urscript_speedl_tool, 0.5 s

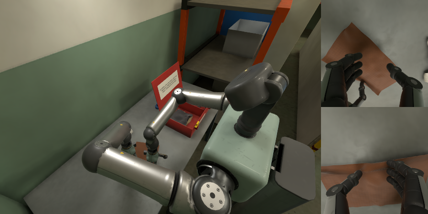R -60 985 488, -3 100 -1, -16 -1 -99, 58, tips 0 -39 145, 23 37 146, 0 37 147, -23 37 147. L -204 912 485, 0 100 0, -54 0 84, 58, tips 0 38 145, 23 -37 147, 0 -37 147, -23 -37 146. Base. Camera 1016, -1 69 73, 100 1 0

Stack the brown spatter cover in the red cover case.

speedl(in_tool([0.000, 0.000, 0.000, 0.00, 0.00, 0.00]), a=5) # right
rq_move(137) # right
set_thumb([0.000, 0.000, 0.000]) # right
set_index([0.000, 0.000, 0.000]) # right
set_middle([0.000, 0.000, 0.000]) # right
set_ring([0.000, 0.000, 0.000]) # right
speedl(in_tool([-0.018, 0.011, 0.017, 0.02, -0.02, 0.55]), a=5) # left
rq_move(137) # left
set_thumb([0.000, 0.000, 0.000]) # left
set_index([0.000, 0.000, 0.000]) # left
set_middle([0.000, 0.000, 0.000]) # left
set_ring([0.000, 0.000, 0.000]) # left
set_base([0.000, 0.000, 0.000])
